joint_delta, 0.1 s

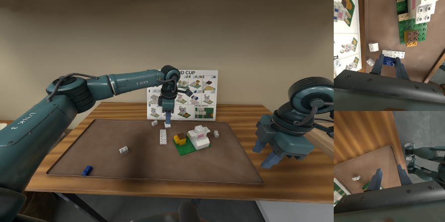R joints 117 62 -106 125 -76 90 -29, 360 -242 132, 0 -1 -100, -100 0 0, 42. L joints 96 18 -91 75 -85 93 -29, 528 72 107, 0 2 -100, -100 -7 0, 31. Torso joints 411. Base. Camera 116 14 441, 81 13 -57, 16 -99 0

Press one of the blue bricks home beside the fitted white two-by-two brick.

L512406510437510508617469
